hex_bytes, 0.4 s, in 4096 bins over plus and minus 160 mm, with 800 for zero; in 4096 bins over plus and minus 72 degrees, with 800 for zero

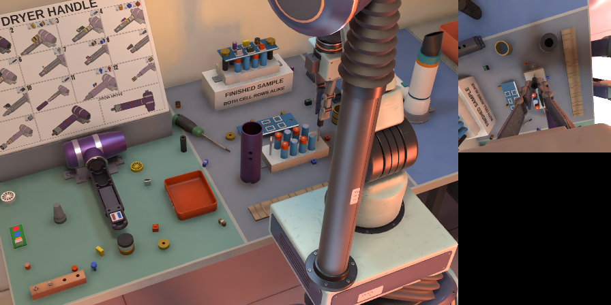R 224 994 1214, 0 100 1, 40 0 -92, 14. Base. Camera 1125, 0 68 73, 100 0 0

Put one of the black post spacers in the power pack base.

7FD7FB98F800800800FFF800800800
